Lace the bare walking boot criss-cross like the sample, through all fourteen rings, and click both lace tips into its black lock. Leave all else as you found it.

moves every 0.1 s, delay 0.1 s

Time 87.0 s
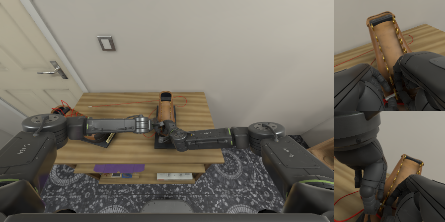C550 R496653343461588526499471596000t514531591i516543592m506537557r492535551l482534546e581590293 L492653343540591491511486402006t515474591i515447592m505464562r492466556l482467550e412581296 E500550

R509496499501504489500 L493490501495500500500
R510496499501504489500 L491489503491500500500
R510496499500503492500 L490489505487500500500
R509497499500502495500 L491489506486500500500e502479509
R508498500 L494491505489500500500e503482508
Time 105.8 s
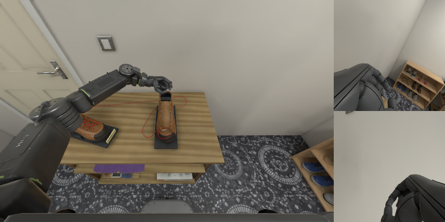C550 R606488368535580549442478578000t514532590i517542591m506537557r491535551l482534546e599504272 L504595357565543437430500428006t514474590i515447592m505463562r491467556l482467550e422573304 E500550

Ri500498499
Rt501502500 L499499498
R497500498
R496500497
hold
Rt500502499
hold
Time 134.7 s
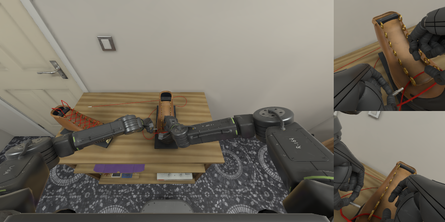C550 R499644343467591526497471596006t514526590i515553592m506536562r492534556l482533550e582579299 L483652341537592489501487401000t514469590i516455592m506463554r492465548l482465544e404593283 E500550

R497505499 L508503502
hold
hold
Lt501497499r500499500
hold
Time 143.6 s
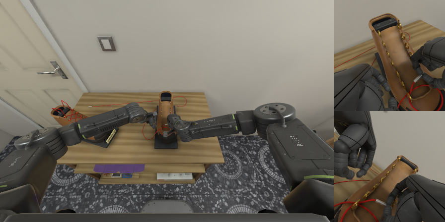C550 R505649349478595524486473595000t515531590i517543592m506537554r491536548l482535544e582576300 L486646345538590477501474403006t515474591i515447592m506464562r492466555l483467550e408589289 E500550

R503498501
hold
hold
hold
R502496500500499496500 L499498499
R503493502500498491500 L498496499
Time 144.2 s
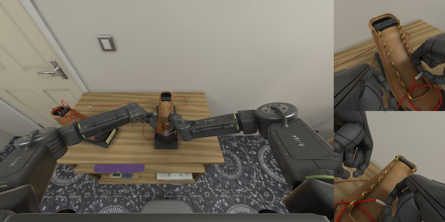C550 R506648350478595524486473595000t515531590i517543592m506537554r491536548l482535544e583575300 L486645345538590477501474403006t515474591i515447592m506464562r492466555l483467550e408589289 E500550

R504490503499498486500 L497495499
R505489504498498482500 L497494500499500500500
R506487505498497480500e483472513 L496493500
R507485505498497479500e479472513 L495491500
R510484503500498479500e483473510 L494489499500500499500
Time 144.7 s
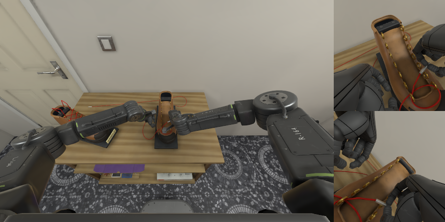C550 R509644352500598521477480595000t515531590i517543592m506537554r491536548l482535544e579568304 L485643345538589476501473404006t515474591i515447592m506464562r492466555l483467550e407587289 E500550

R513481499502499481500e488476507 L493487498501500498500
R519476494506500483500 L492486498501500497500
R525470490510501486500 L492485498500500496500
R531464490513500489500 L491484498500501496500
R535460491515498492500e526475492 L491482498500502495500e493496496
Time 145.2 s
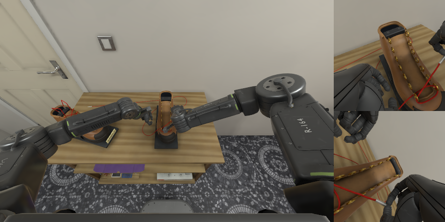C550 R518633350526592528471480593000t515531590i517543592m506537554r491536548l482535544e576556307 L482637345541588476500474403006t515474591i515447592m506464562r492466555l483467550e403585287 E500550

R537456496515494494500e534471487 L491481499500503494500e488489495
R537453502514491496500 L492480499500503493500
R537451507513488497500e552481471 L493480501500504493500
R537451509512487497500e559494462 L494479503500506493500
R538451510510488497500e561501455 L496478505500507493500
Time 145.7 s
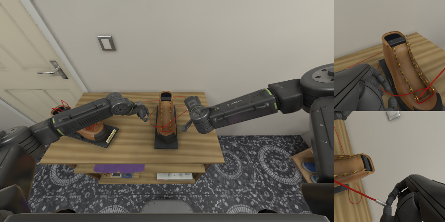C550 R534613351528582550458463583000t515531590i517543592m506537554r491536548l482535544e593545299 L478629345548584474493474404006t515474591i515447592m506464562r492466555l483467550e398581285 E500550

R540451511509490497500 L497477505500508492500
R541451510506493498500 L497477506500508492500
R542453509504496499500 L498478506500509492500
R542453509 L499478506500509492500
R542454509 L501479506500509491500
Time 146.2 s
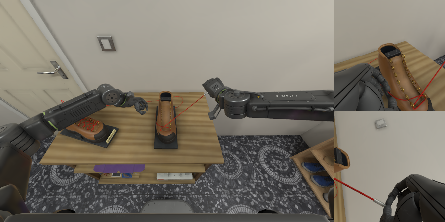C550 R552591356524575562446457573000t516532590i517543592m506537554r491536548l482535544e614542279 L477619348554578467478476406006t515474591i515447592m506464562r492466555l483467550e396578285 E500550

R542453509 L504480506500509491500
R543453508 L506481506500509491500
R543453509 L509482506500508491500
R543454509e511500475 L512484505500508491500
R542453509 L515486505500508491500
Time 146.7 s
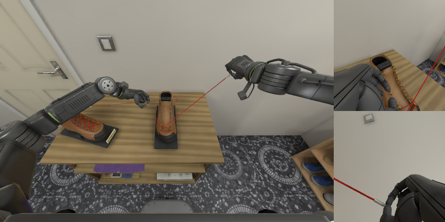C550 R571571361523575562446457573000t516532590i517543592m506537554r491536548l482535544e623537262 L479610351559570459462479410006t515474591i515447592m506464562r492466555l483467550e398578287 E500550

R542454508 L517487505499508491500
R542453508 L518487505499508491500
R543453508 L519487505500507490500
R542453508 L520488504500507490500
R542454508 L521489504500507490500
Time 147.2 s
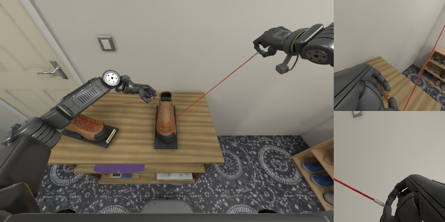C550 R590550365523575562447457573000t516532590i517543592m506537554r491536548l482535544e625536255 L487604354563560451449485416006t515474591i515447592m506464562r492466555l483467550e406580292 E500550

R541454508 L521489504500508490500
R541454508 L521488504500508490500
R541453508 L520489504499507491500
R541453508e490483513 L518489504499506492500
R541453508e487480517 L517490503500506492500
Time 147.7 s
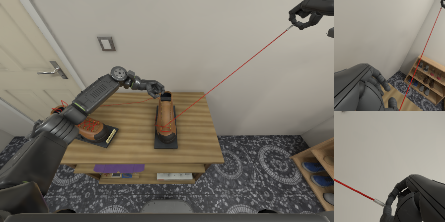C550 R609530369523575562447457573000t516532590i517543592m506537554r491536548l482535544e624531256 L497599356565550443437492422006t515474591i515447592m506464562r492466555l483467550e416583297 E500550

R540454508e484480521 L515491502500506493500
R536458507e481480524 L512492502500505494500
R531464506e480481525 L509493502500503495500
R523472504 L507495501500502496500
R514481502 L505496500500502497500
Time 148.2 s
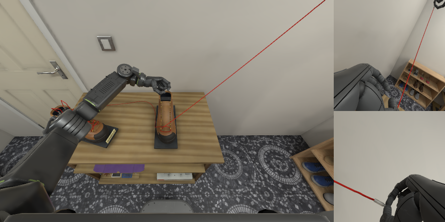C550 R626511373523575562446457572000t516532590i517543592m506537554r491536548l482535544e617523264 L503595357565544438431498428006t515474591i515447592m506464562r492466555l483467550e424583301 E500550

R507490500
hold
hold
hold
hold
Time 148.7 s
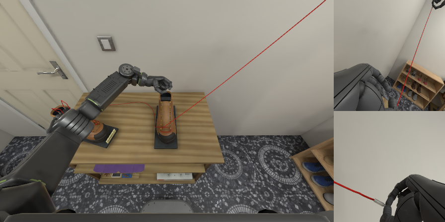C550 R630508373524575562446457573000t516532590i517543592m506537554r491536548l482535544e614520268 L504595357565542437430500429006t515474591i515447592m506464562r492466555l483467550e427583302 E500550

hold
hold
R496499497 L498499498
hold
L498499498
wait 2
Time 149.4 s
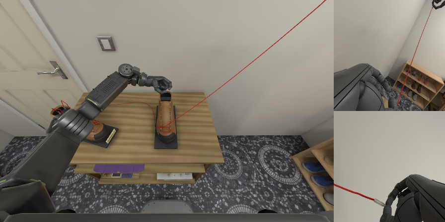C550 R629508373524575562447457573000t516532590i517543592m506537554r491536548l482535544e614520268 L504595357565542437430500428006t515474591i515447592m506464562r492466555l483467550e426583302 E500550

hold
Rt500504498i500496497
hold
R498499498
hold
hold
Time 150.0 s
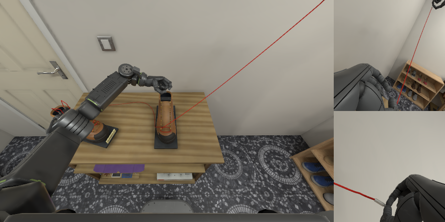C550 R629508373524575562447457573000t515532590i516543592m506537554r491536548l482535544e614520268 L504595357565542437430500429006t515474591i515447592m506464562r492466555l483467550e426583302 E500550

hold
R487505496501499500500
R475513493
R462521489502498499500
R453526486502498499500
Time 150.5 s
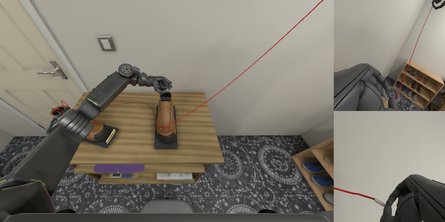C550 R626510373524574563446456572000t515532590i516543592m506537554r491536548l482535544e616522265 L504595357565542437430500429006t515474591i515447592m506464562r492466555l483467550e426583301 E500550

R447529484503497499500e515514478
R444531484503497499500e511511482
R442531485503496499500
R442532485503497499500
R442532485503497499500
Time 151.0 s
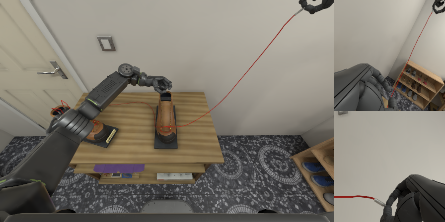C550 R604523368523571567443454568000t515532590i516543592m506537554r491536548l482535544e623528255 L504595357565542437430500429006t515474591i515447592m506464562r492466555l483467550e426583302 E500550

R443532485502497499500
R443533485502496499500
R444533485502497499500
R446536485503497499500e497502511
R448538486503497499500
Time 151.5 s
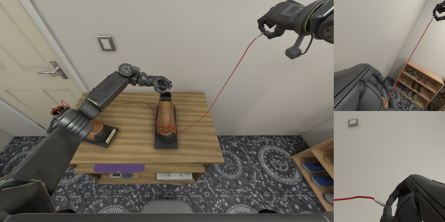C550 R579538362522567570439453564000t515532590i516543592m506537554r491536548l482535544e624532255 L504594357565543437430500429006t515474591i515447592m506464562r492466555l483467550e426583302 E500550

R451541487503496499500
R453544488503497498500
R455546488503497498500
R456547488503497499500
R456547488503497499500e485511534
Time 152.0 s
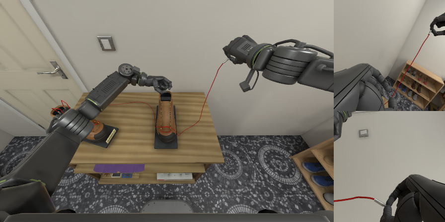C550 R557557357521563574435452559000t515532590i516543592m506537554r491536548l482535544e622534263 L504595357565543437430500429006t515474591i515447592m506464562r492466555l483467550e426583302 E500550

R456547488504496499500e481513537 L500500498
R456547488504497498500e478516540 L508503496
R457547488503497498500e473520541 L518507492
R460543489503497499500e472521538 L528511489
R466538490503497499500 L533513486
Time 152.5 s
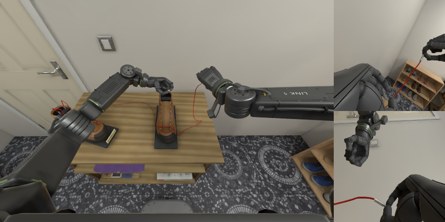C550 R538578352519559578432451554000t515532590i516543592m506537554r491536548l482535544e614541280 L507596356565542437430500429006t515474591i515447592m506464562r492466555l483467550e428584302 E500550

R475528492 L531512485
R483518494 L525511486
R490509496 L516507489
L509505492
L503502495e501500500
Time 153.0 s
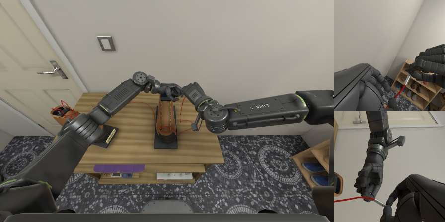C550 R527590350517557580430450551000t515532590i516543592m506537554r491536548l482535544e605548290 L519601351564542436430500429006t515474591i515447592m506464562r492466555l483467550e432588300 E500550

Le500498501
hold
hold
hold
hold
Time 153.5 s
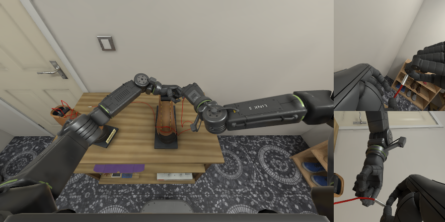C550 R526590350517557580430450551000t515532590i516543592m506537554r491536548l482535544e605549290 L520602350565542437430500429006t515474591i515447592m506464562r492466555l483467550e432588300 E500550

R500499499
R501499500 L500499498
Rt499504499
hold
hold
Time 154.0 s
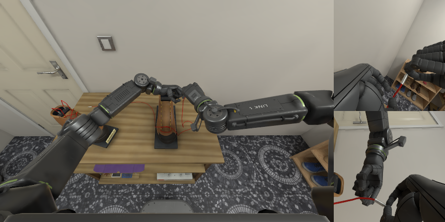C550 R527590350517557580430450551000t515532590i516543592m506537554r491536548l482535544e605549290 L520602350565542437430500429006t515474591i515447592m506464562r492466555l483467550e432588300 E500550

hold
hold
hold
hold
L500499499
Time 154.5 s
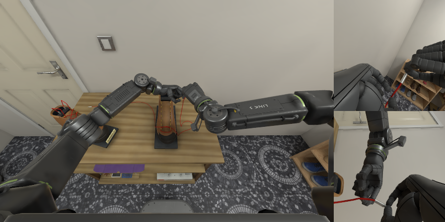C550 R527590350517557580430450551000t514532591i516544592m506537554r491536548l482535544e605549290 L520602350565542437430500429006t515474591i515447592m506464562r492466555l483467550e432588300 E500550

hold
hold
L501501498
L502503497
L504505497
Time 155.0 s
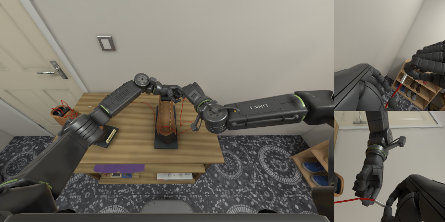C550 R527590350517557580430450551000t514532591i516544592m506537554r491536548l482535544e605549290 L520602350565542437430500429006t515474591i515447592m506464562r492466555l483467550e432588301 E500550

L505506496
L505505497
L504504497
hold
hold
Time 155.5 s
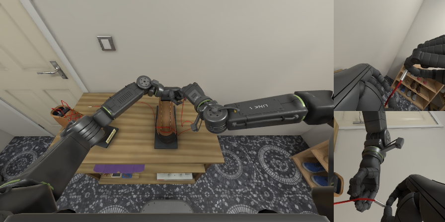C550 R527590350517557580430450551000t514532591i516544592m506537554r491536548l482535544e605549290 L522604349565542437430500429006t515474591i515447592m506464562r492466555l483467550e433589300 E500550

hold
hold
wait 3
Rt501505498i501496498 Lt500498500i500503500
Lt500496500i501505500
Lt500496500
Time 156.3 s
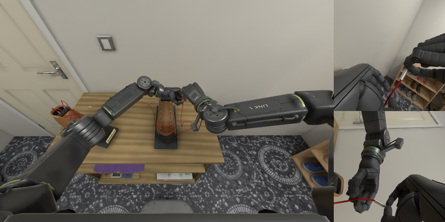C550 R527590350517557580430450551000t514532591i516544592m506537554r491536548l482535544e605549290 L523605349565542437430500429005t515473591i515448592m506464562r492466555l483467550e434589300 E500550

Lt500497500i501505500
Lt500498500i500505500
Lt500497500i500505500
Lt499497500i500504500
Lt500496500i501505499
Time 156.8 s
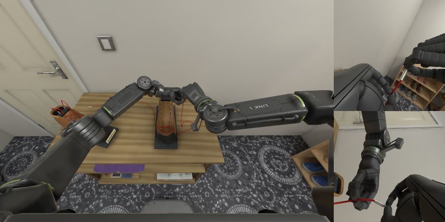C550 R527590350517557580430450551000t514532591i516544592m506537554r491536548l482535544e605549290 L523605349565542437430500429000t515469591i516456592m506464562r492466555l483467550e434589300 E500550

Lt500496499i501505498
Lt500495499
Lt500498498i500503498
Lt500495497i501505496m500500498r500500498l500500498
Li501506496m500500497
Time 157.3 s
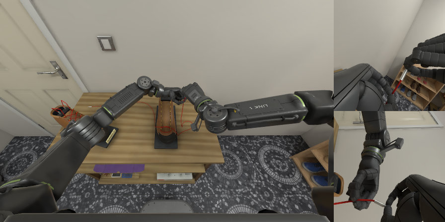C550 R527590350517557580430450551000t514532591i516544592m506537554r491536548l482535544e605549290 L523605349565542437430500429000t515468591i516457593m506464562r492466555l483467550e434589300 E500550

Lr500500497l500500498
Lm500500497l500500498
Lr500500498
Lm500500497r500500498l501500498
Lr500500498
Lm500500497r500500498l500500498
Rt500503498i500497498
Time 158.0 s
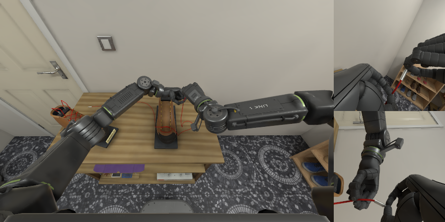C550 R527590350517557580430450551000t514532591i516544592m506537554r491536548l482535544e605549290 L523605349565542437430500429000t515468591i516457592m506463556r492466550l483467546e434589300 E500550

Rt500501499i500499499 Lm500499498r499499498l500499499
Rt500499500i500501500 Ll500499499
Rt500499500
Rt500497500i500502500 Lr500499499l500499499
Rt500494500i499507500m500500502r500500501l500500501
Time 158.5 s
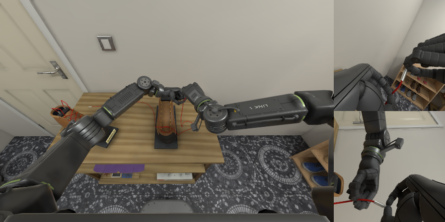C550 R527590350517557580430450551000t514531590i516545592m506537554r491536548l482535544e605549290 L523605349565542437430500429000t515468591i516457592m506462554r491465548l482466544e434589300 E500550

Ri499508500m500500505
Rr501498503l501498503
Rm499500505r500499503l500499503
Rm499499504
Rr500500502l501499503
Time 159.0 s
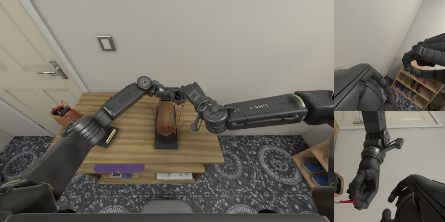C550 R527590350517557580430450551006t514526590i515553592m505537560r492535551l482534547e605549290 L523605349565542437430500429000t515468591i516457592m506462554r492464548l482465544e434589300 E500550

Rl501499503
Rr500500502
hold
R500499498r500500502
R500497496
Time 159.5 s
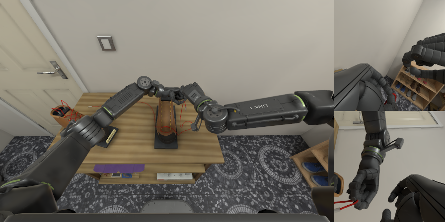C550 R527590350517557580430450551006t514525590i515553592m505536562r492535554l482533550e605549290 L523605349565542437430500429000t515468591i516457592m506462554r492464548l482465544e434589300 E500550

R501495493
R501494490501499498500r500499501 L499498499503503502500
R501496488502499497500 L499497499506506504500
R499500487503497494500 L499496499509509507500
R496506488504496490500 L498496499511511508500
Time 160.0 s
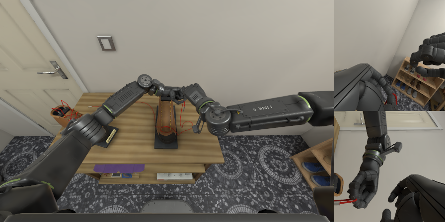C550 R527589347518555581428451549006t514525590i515553592m505536562r492534556l482533550e606548289 L523604349560547436427501432000t515468591i516457592m506462554r492464548l482465544e434588301 E500550

R493512490506494486500 L498495499513512509500
R491517491507493484500e492513507 L498495498513513510500
R490520492508493482500e493520506 L498495498513513511500e509475512
R489521491508493482500e494523505 L498495499514513511500e508472512
R490521491508493481500e494523504 L499495499514513510500e508470511
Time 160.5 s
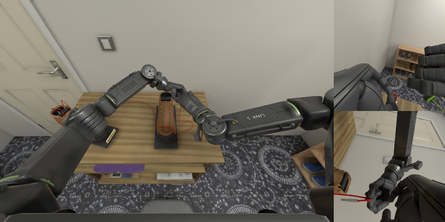C550 R524595343521543588414465538006t514525590i515553592m505536562r492533556l482533550e604552290 L521603349540567437415501447000t515468591i516457592m506462554r492464548l482465544e438580305 E500550

R490521492508492481500e494522503 L499495498514513510500e509472510
R490520495508492481500e495520502 L498495497513513510500e509472509
R491518497508492482500e495518501 L498495498513513511500e510473507
R492514501507493484500 L498495498514513510500e510477506
R493511502506494485500 L498495497514513510500e510477506
